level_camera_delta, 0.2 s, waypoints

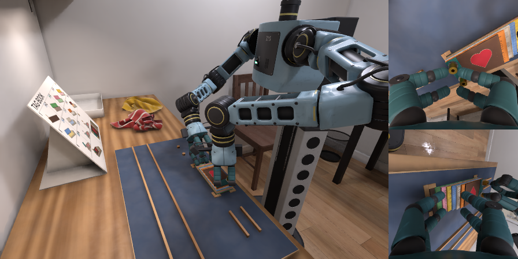R 43 396 588, 29 72 -63, 30 -70 -65, 28, tips 19 -22 131, 19 22 131, -19 22 131, -19 -22 131. L 99 391 467, 12 99 -1, 12 0 99, 12, tips 19 14 109, 19 -15 109, -19 -13 108, -19 13 108. Base. Camera 440, 1 43 90, 100 -2 0

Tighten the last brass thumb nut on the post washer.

R501503498499500499503t500498500i500500500m500500500r500498501 L498500511500429499501t500500500i500500500m500499500r500500500
